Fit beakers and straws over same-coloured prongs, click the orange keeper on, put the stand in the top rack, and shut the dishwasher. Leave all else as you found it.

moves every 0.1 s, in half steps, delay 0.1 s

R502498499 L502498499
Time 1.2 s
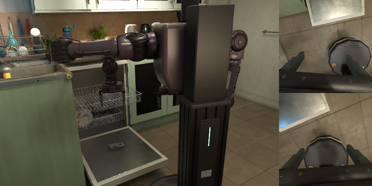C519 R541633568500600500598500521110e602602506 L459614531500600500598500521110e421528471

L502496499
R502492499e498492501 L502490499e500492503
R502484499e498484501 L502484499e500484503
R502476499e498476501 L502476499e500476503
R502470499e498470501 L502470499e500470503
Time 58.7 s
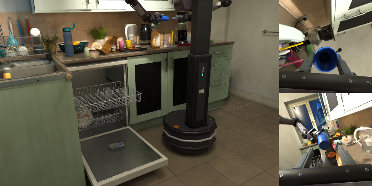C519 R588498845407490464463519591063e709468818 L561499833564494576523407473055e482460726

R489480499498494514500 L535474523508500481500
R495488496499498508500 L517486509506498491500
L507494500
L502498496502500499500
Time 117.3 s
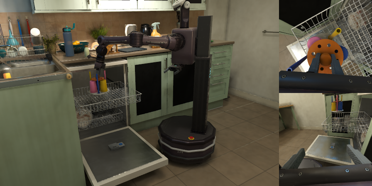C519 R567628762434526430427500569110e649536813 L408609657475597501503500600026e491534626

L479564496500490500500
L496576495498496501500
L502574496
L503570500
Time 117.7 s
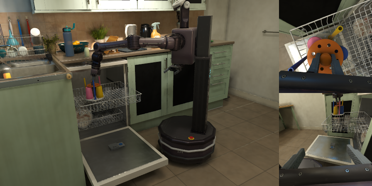C519 R567628762434526430427500569110e649536813 L403624656475597498494500600026e489542632

L504564502
L504546502
L504526499
L504516499
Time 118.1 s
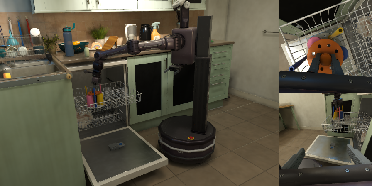C519 R567628762434526430427500569110e649536814 L403637656475597498495500600026e488548634

L504514499
hold
hold
hold
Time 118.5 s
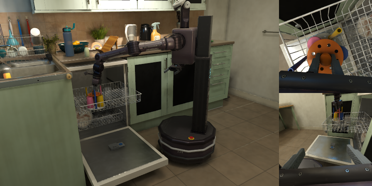C519 R567628762434526430427500569110e649536814 L403639657474597498495500600026e488549634

hold
hold
hold
hold
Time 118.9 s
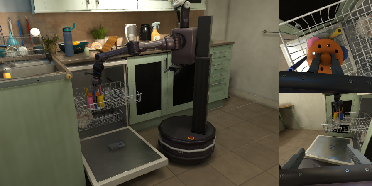C519 R567628762434526430427500569110e649536814 L403639657474597498495500600026e488549634

L502510496500500500522
hold
hold
hold
hold
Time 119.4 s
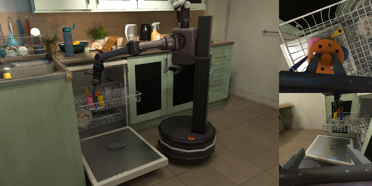C519 R567628762434526430427500569110e649536814 L403639657474596499495500600048e488549635

L505508496
hold
L505488496
L505460496
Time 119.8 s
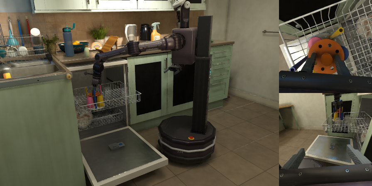C519 R567628762434526430427500569110e649536814 L403639657474597499495500600048e488549634

L503422498e502456486
L508400497502502499500e503446485
L520420497508510501500
L538460496516520505500
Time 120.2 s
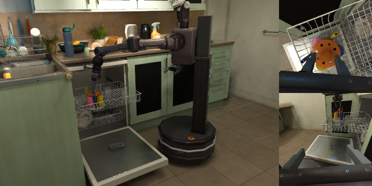C519 R567628762434526430427500569110e649536813 L404621657474596500496499600048e490539626

L548488494522528506500
L552500496525530506500
L552504498525528506500
L552502498523528507460
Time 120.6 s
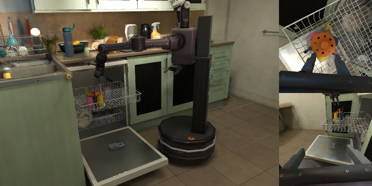C519 R567628762434526430427500569110e649536814 L414619656472593522517483597048e501541605

L553504497523528507460
L553502497525530506460
L553502497525530506500
L553502497523528507466
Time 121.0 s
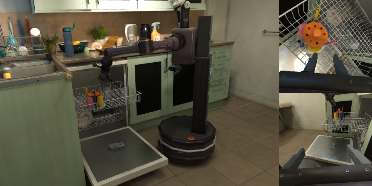C519 R567628762434526430427500569110e649536814 L426620655474586544539467586027e512544592

L555504496523528507500
L555502496523528507500
L555500496525528506500
L555500496525530506500
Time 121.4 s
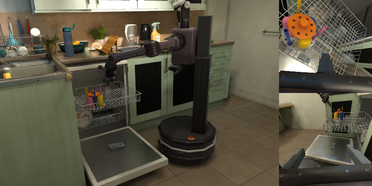C519 R567628762434526430427500569110e649536814 L438621654481575564558456568000e521545586

L555502496523530507500
L556502495523528507500
L556500495523528507500
L556500495523528507500
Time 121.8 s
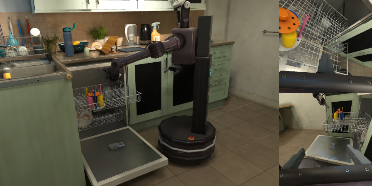C519 R567628762434526430427500569110e649536814 L450621653494561579574449544000e526545583

L557500492522528506500
L557500492524530505500
L555502493525530506500
L558508493523528507500
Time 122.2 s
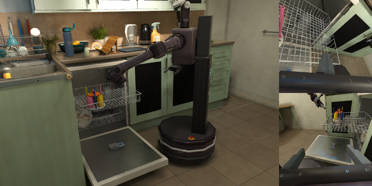C519 R567628762434526430427500569110e649536814 L462621651510545589583448517000e526546583

L543538497518522507500
L522576503510512503500
L508600507506506501500
L500606507
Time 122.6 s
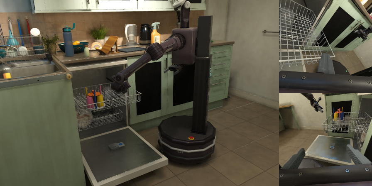C519 R567628762434526430427500569110e649536814 L470633651521535591586450499000e518552588

L499592508
L499572508
L501544504
L500516500
